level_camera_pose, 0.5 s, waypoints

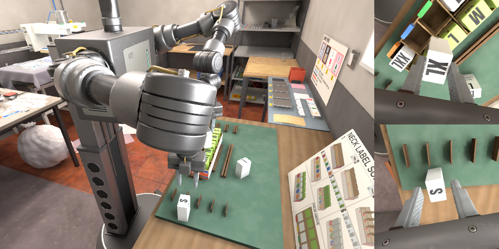R -4 502 473, 0 100 1, 98 0 -18, 42. L 79 464 728, 1 100 1, 98 -1 18, 33. Base. Camera 648, -1 51 86, 100 1 0
R499626368500600501598500482042 L520616432501600501598499518033 B500500500

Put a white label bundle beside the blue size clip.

R499626368500600500598500482042 L509617430500600500594500466024
